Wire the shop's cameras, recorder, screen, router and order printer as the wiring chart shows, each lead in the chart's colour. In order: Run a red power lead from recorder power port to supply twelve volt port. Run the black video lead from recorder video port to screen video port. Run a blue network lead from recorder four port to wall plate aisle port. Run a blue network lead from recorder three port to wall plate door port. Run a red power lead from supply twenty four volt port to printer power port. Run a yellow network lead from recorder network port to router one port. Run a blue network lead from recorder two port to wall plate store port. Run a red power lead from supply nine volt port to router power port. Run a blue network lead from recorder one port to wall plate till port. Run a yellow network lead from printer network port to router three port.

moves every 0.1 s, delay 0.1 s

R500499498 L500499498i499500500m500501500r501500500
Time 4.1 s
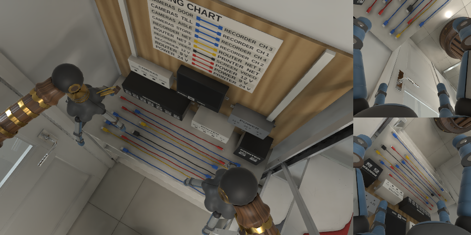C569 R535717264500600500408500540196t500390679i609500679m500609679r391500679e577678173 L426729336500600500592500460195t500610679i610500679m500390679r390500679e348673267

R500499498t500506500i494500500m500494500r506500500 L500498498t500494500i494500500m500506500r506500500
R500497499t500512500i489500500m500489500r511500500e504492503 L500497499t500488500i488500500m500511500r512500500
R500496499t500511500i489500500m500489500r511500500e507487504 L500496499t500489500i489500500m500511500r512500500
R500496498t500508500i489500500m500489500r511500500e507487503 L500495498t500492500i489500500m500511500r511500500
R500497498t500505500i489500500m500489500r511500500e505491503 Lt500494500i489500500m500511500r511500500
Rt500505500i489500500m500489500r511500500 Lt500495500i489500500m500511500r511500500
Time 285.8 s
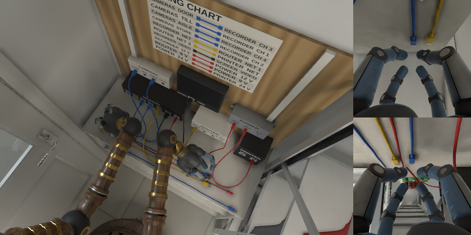C569 R536801299562572469577451541035t500473679i527500679m500527679r473500679e478752217 L415801362443572540502549413034t500527679i527500679m500473679r473500679e409757240

R508520495500501500500 L493519502
R504517496500501500500 L496517500
R501512498 L499511499
R500506498 L500505498
hold
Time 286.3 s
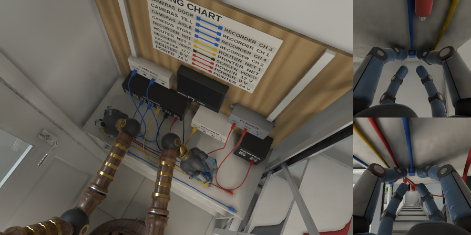C569 R539810298562572468578451540035t500473679i527500679m500527679r473500679e480752217 L412810363442572539502549413034t500527679i527500679m500473679r473500679e408758241

R500500499500500500500
Lt500501500
hold
hold
Lt500501500
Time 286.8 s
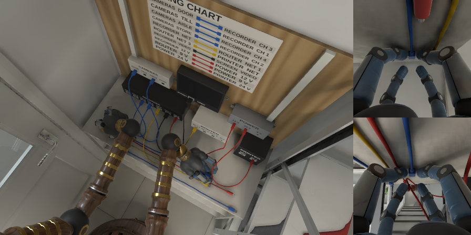C569 R539810298562572468578451540034t500474678i527500679m500527679r473500679e480752217 L412810363442572539502549413033t500526679i527500679m500473679r473500679e408758241

Rt500503501i496500500m500495500r504500500 Lt500497500i496500500m500503500r505500500
R500501499t500509501i495500500m500494500r506500500 L500501499t500491500i495500500m500509500r506500500
R500502499t500505500i495500500m500494500 L500502499t500495500i495500500m500510500r506500499
R500503499t500501500m500494500r506500500 L500502499m500505500r506500499
R500503498t500503498i497499498m500497498r503500498 L499502499t500498499i497501499m500501499r503500499
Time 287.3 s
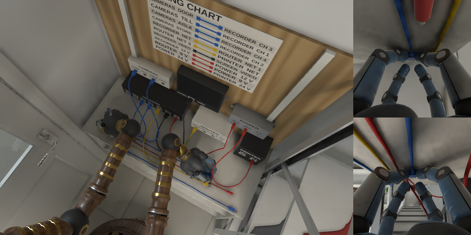C569 R539811298562572468578451540022t500480679i523502679m500522680r479500679e480752218 L412811363443572539502549413020t500521679i523499679m500481679r479500679e408758241

R501504498t500506498i492497496m500493496r507500496 L499503499t500495498i492502496m500505496r507500496
R501504499t500509496i487496493m500489493r511500493 L499504500500499500500t500492496i487503493m500511493r511500493
R501503499t500508496i486495493m500489494r511500494 L499503500t500492496i486504492m500511493r512500493
Li486506493m500507496r507500496
Ri487492494r504501498
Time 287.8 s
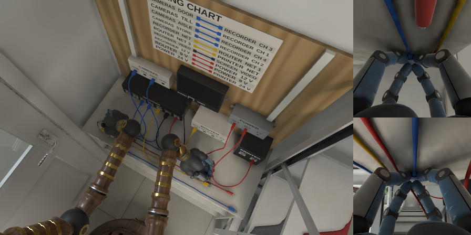C569 R538812298562572468578451540007t500485677i520505678m501510673r490499673e480752218 L413812363442572538503549413007t500516676i520495677m501490673r490501673e408757242

Lt500495498i488508494
hold
hold
Ri487490493 Li487509493
R501500498 L499499500
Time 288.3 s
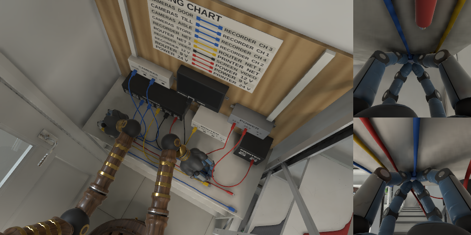C569 R538812298562572468578451540006t500485677i520505678m502510673r490499673e480752218 L413812363442572538503549413006t500516677i520495678m502490673r490501673e408757242

R500495498 L499495499
R500491499 L499491499
R499488499t500505498i490491495m498500500r500501500 L500488498t500496497i490509495m498500500r500499500
R499487499t500502499i494492497m498504502r496501502 L500487498t500499499i495508498m498496503r496498503
R499488499t500503499i495496498 L500487498t500497499
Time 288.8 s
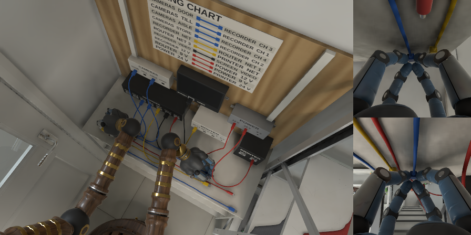C569 R538808298562572468578451540009t500483678i520504678m501511674r490498674e479752217 L413808363442572538503549413009t500518678i520497678m501489673r490502673e408758242

R499489500 L501490498t500496498
Rt500505498r499501501 L501494499i495505497m500499500r499500500
hold
R500499499
hold
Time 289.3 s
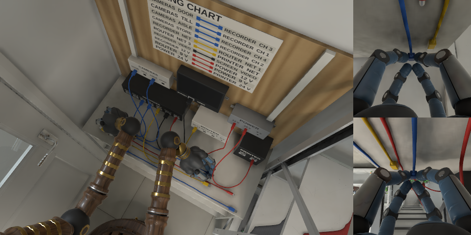C569 R538805299562572468578451540012t500483679i521504678m500514675r486500676e479752217 L413805363442572538503549413013t500519678i521498678m500486675r486500675e409758241

R499497497 L498497496
R495490491 L496489491
R491482485 L494482485
R487475481500498500500i493496497r501500500 L492476479500501500500i493505497
R484472477500495500500t500506497i491496496m500498500r502500499 L490472475500503500500t500495497i492505496m500502499r502500499
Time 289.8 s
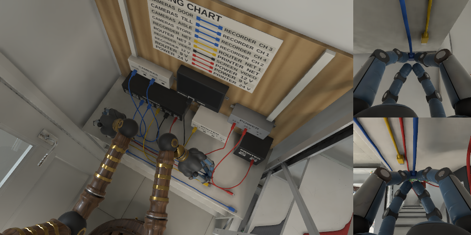C569 R535799294562572469577451540012t500483679i521504678m500514675r486500676e479754214 L411799358443572539503549413013t500519678i521498678m500486675r486500675e405759239

R480470473500490499500i490496495m500497499r504500498 L489469471500505500500t500494497i490506495m500503498r503500498
R479468472499487498500t500507496i489496494m500495498r505500497 L489467469501508501500i489506495m500504498r504500498
R479465474498485498500t500508496i487495494m500495497r505500497 L491465471501511502500t500493497i488506494m500505498r505500498
R480465478498484497500t500509495i486495493m500494496r506501496 L494466473501514502500t500492496i487507493m500505497r505500497
R479468484499483497500m499495497r505501497 L497469477501516502500
